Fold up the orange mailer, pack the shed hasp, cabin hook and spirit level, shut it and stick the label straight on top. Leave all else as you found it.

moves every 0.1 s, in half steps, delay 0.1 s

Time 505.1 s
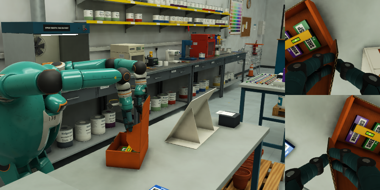C514 R486610554512599503479499598000t500488645i512501645m488505646e416551509 L502609619509599492561501580000t500510645i512496645m488493646e455557686

R499502516498538502500 L490500484502462500500i500510495m500510496
R499502516500538500500 L490500484500464500500e501490484
R497504515500536500500 L489500484500464498500
R495506515500536498500 L487502484499462496500
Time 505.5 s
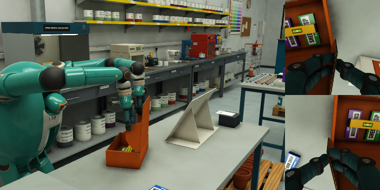C514 R486610557512599499507500600000t500488645i512501645m488505646e418548512 L500609616511599495536500593000t500510645i512496645m488493646e455556683

R493506518499538496500 L487506484499462496500
R495506515501538496500 L489504484497464496500
R497508515501538496500 L489504484497464496500
R495508513501536494500 L487504484497466495500
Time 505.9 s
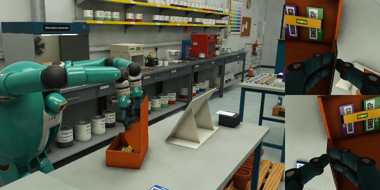C514 R484611561514599496534499594000t500488645i512501645m488505646e419548514 L498610613515599498508501600000t500510645i512496645m488494646e455556681

R488512511500528488500 L481508490496472489500
R479516508496520482500 L474514495494480481500
R469524507495508475500e481488475 L466522503492494473500
R462532504491496467500 L459530511493504469500
